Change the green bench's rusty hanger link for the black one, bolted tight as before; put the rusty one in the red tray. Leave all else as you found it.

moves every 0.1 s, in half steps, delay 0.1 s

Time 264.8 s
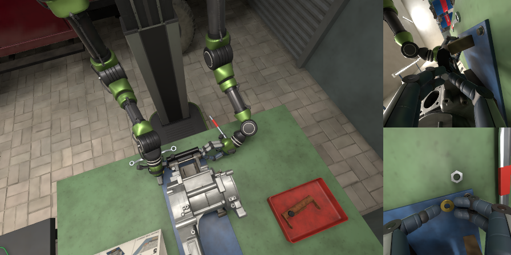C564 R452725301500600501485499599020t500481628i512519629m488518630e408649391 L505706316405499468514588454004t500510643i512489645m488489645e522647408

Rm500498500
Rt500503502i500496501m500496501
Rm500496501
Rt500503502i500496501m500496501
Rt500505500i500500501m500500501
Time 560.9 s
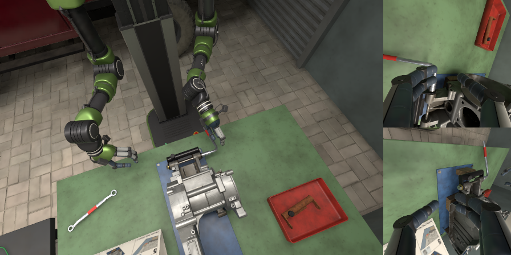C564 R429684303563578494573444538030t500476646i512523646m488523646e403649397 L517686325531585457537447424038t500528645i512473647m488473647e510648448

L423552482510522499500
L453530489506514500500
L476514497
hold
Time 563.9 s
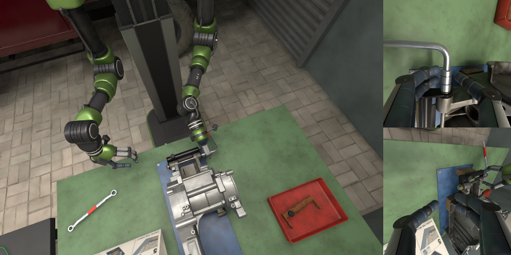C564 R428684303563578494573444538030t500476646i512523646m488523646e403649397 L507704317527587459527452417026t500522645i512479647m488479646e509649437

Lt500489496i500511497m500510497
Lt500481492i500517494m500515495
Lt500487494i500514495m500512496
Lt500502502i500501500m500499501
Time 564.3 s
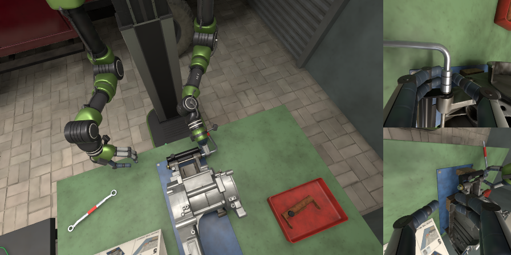C564 R428684303563578494573444538030t500476646i512523646m488523646e403649397 L507704317527587459527452417015t500516643i512483646m488484645e509649437

Lt500494499i500508498m500506499
Lt500486495i500515495m500513496
Lt500483492i500517493m500515494
Lt500481491i500518493m500516493
Lt500478489i500521491m500519492
L501498502m500520491
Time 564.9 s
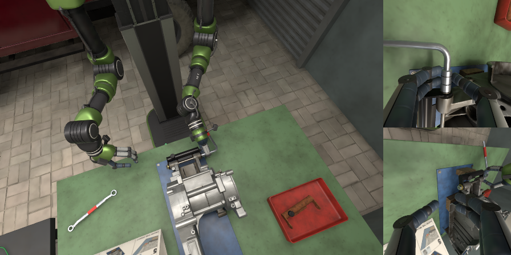C564 R428684303563578494573444538030t500476646i512523646m488523646e403649397 L507704317527587459527452417014t500515643i512483646m488484646e509649437

Lt500477488i500523490m500521491
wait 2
L510498505
L519498509500498500500
L536498516499498498500
L550498520497498499500
L561498523497498499500
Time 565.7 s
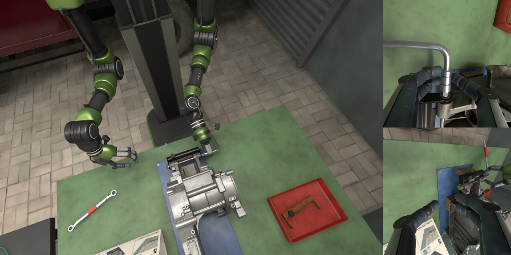C564 R428684303563578494573444538030t500476646i512523646m488523646e403649397 L511704318527587459528452417014t500515643i512483646m488484646e509649438

L566498526497492499500
L568502529497480497500
L566504530497468497500
L564510531499460498500
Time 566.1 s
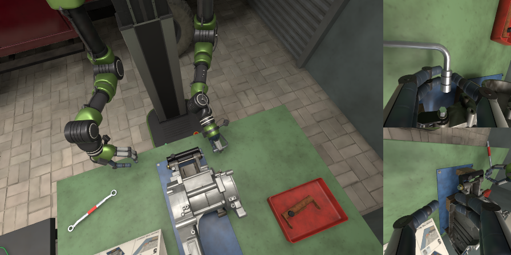C564 R428684303563578494573444538030t500476646i512523646m488523646e403649397 L522704322530586460533451419014t500515643i512483646m488484646e509649443

L562516531503456501500
L562518531505458503500
L564520531508460504500
L566518530508462506500
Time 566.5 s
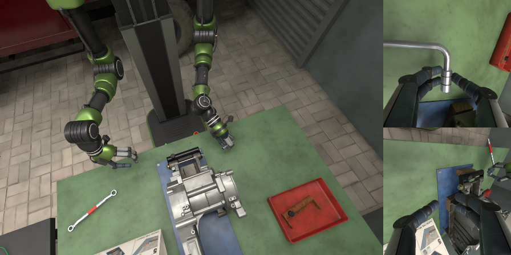C564 R428684303563578494573444538030t500476646i512523646m488523646e403649397 L533707327538587469552452429014t500515643i512483646m488484646e508649442

L566518530508464506500
L566516530509464508500
L567516527509464508500
L567516527509464510500
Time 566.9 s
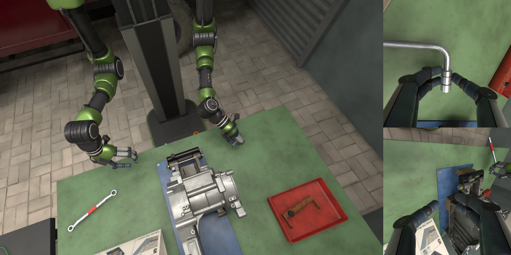C564 R428684303563578494573444538030t500476646i512523646m488523646e403649397 L544711332539590482568458440014t500515643i512483646m488484646e508649438

L567516527510466512500
L567516527508466512500
L568516529509466514500
L569516527509466516500
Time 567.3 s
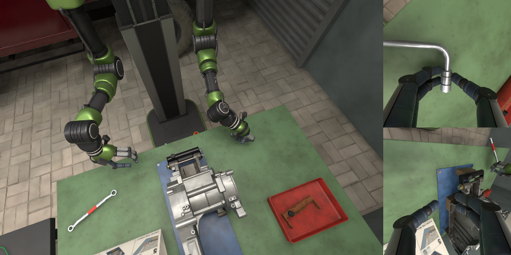C564 R428684303563578494573444538030t500476646i512523646m488523646e403649397 L555714337535594494582467453014t500515643i512483646m488484646e508649433

L570516529509466516500
L569516527508466519500
L569516527506464519500
L569516527506464519500
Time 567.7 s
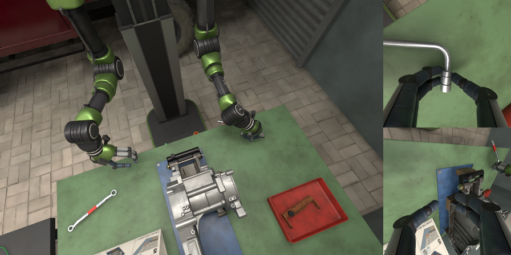C564 R428684303563578494573444538030t500476646i512523646m488523646e403649397 L566717342525597505592478469014t500515643i512483646m488484646e510649426

L571514526506462519500
L570512529503460518500
L570508529502456514500
L567504527501454510500
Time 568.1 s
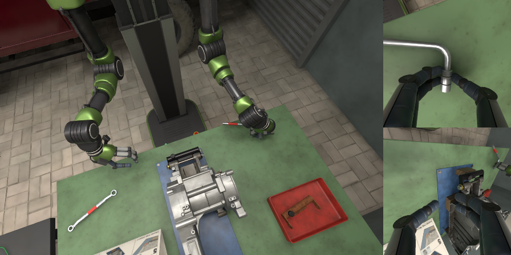C564 R429684303563578494573444538030t500476646i512523646m488523646e403649397 L578720346512599511599490490014t500515643i512483646m488484646e515648418

L565502526502452506500
L561502523501452504500
L557504522499452503500
L545504517491462505500
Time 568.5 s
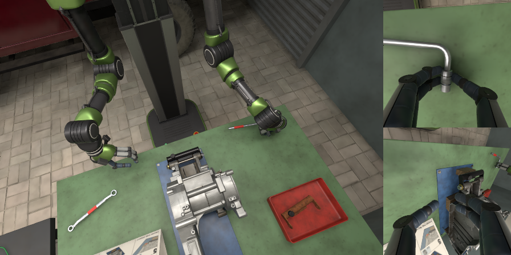C564 R429684303563578494573444538030t500476646i512523646m488523646e403649397 L588721350504599514598494517014t500515643i512483646m488484646e522645411

L532504515482476503500
L519504513478488503500
L509502510479496500500
L504500505485498500500
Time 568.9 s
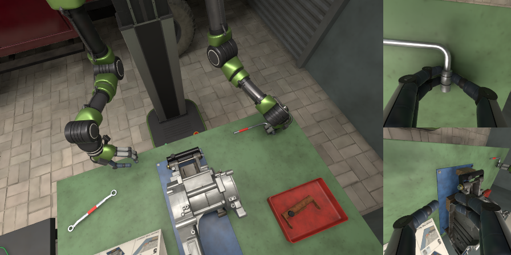C564 R429684303563578494573444538030t500476646i512523646m488523646e403649397 L594722352500600505595498531014t500515643i512483646m488484646e526645410

L501500502
hold
hold
hold
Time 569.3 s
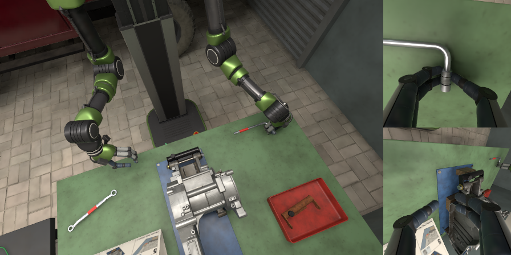C564 R429684303563578494573444538030t500476646i512523646m488523646e403649397 L594723353500600500595500532014t500515643i512483646m488484646e525645412

Lt500478489m500522490
Lt500488495i500512496m500511496
Lt500499500i500501500m500501500
Lt500501500i500499500m500499500
Lt500501500i500498500m500498500
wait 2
Lt500506500i500494500m500493500
Lt500509501i500492500m500491500
Lt500509501i500492500m500491500
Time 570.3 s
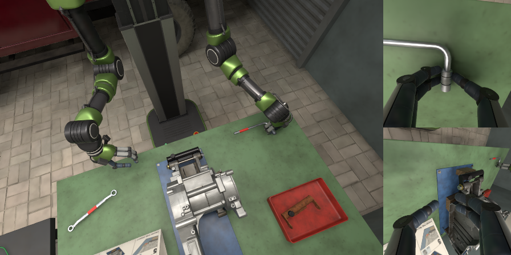C564 R429684303563578494573444538030t500476646i512523646m488523646e403649397 L594723352500600500595500531021t500518644i512480646m488481646e525645412

Lt500504502i500494501m500493501
L499488503t500503501i500493501m500493501
L499468503
L499448503i500498500m500498500
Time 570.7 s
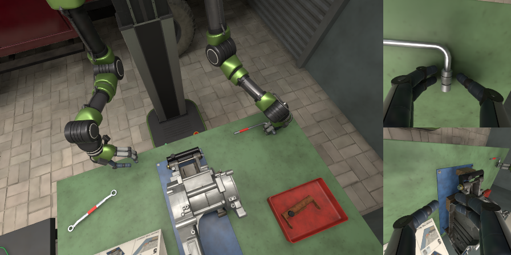C564 R429684303563578494573444538030t500476646i512523646m488523646e403649397 L594722353500600500595500531037t500527645i512472647m488472647e525645412

L500432500i500502500m500502500
L500432500i500503500m500503500
L500440500i500503500m500503500
L499458503
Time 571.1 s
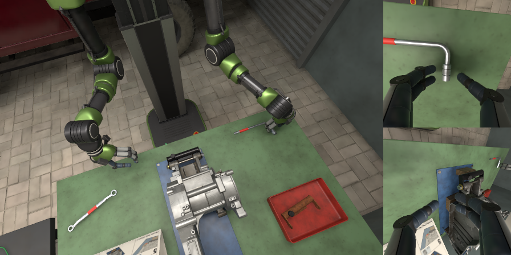C564 R429684303563578494573444538030t500476646i512523646m488523646e403649397 L594713352500600500595500531039t500528645i512471647m488471647e523646414

L499476503
hold
hold
hold
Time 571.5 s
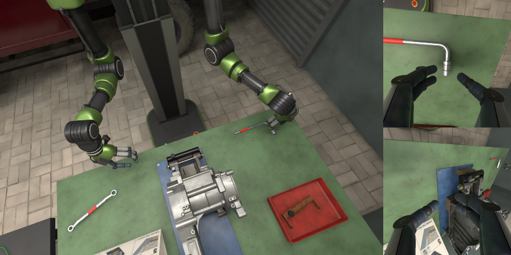C564 R429684303563578494573444538030t500476646i512523646m488523646e403649397 L594708353500600500595500531038t500528645i512473647m488473647e523646414

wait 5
L494478506t500504500i500497500m500497500
L488454510t500511500i500489500m500489500
L482426516
L479412519
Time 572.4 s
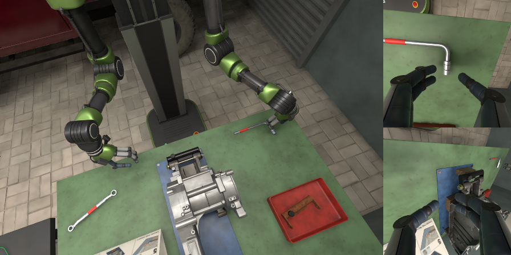C564 R429684303563578494573444538030t500476646i512523646m488523646e403649397 L594705353500600500595500531045t500532645i512470647m488470647e522646415

L479410519t500503500
L481418519m500499500
L484432515
L487446512
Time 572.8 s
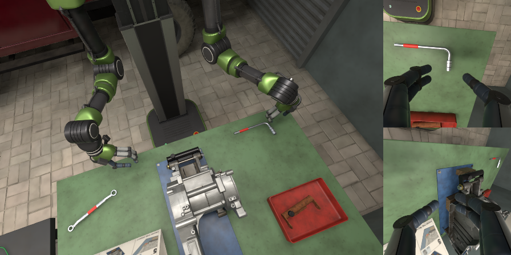C564 R428684303563578494573444538030t500476646i512523646m488523646e403649397 L590691356500600500595500531059t500539645i512462647m488462647e520647417

L492466507
hold
L499494503
hold
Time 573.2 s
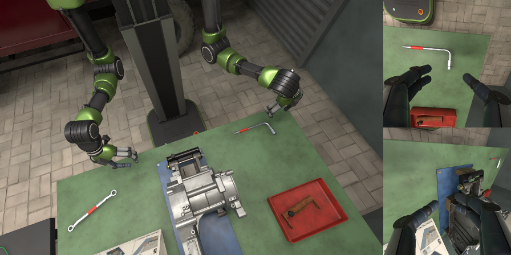C564 R429684303563578494573444538030t500476646i512523646m488523646e403649397 L589684357500600500595500531059t500539645i512462647m488462647e520647418

hold
hold
hold
hold
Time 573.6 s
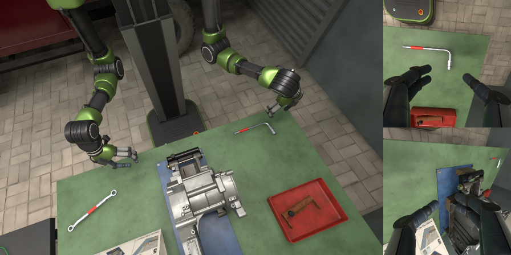C564 R429684303563578494573444538030t500476646i512523646m488523646e403649397 L589684357500600500595500531059t500539645i512462647m488462647e520647418

hold
hold
hold
hold
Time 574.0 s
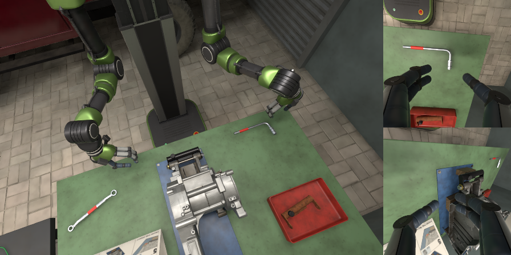C564 R429684303563578494573444538030t500476646i512523646m488523646e403649397 L589684357500600500595500531059t500539645i512462647m488462647e520647418

done
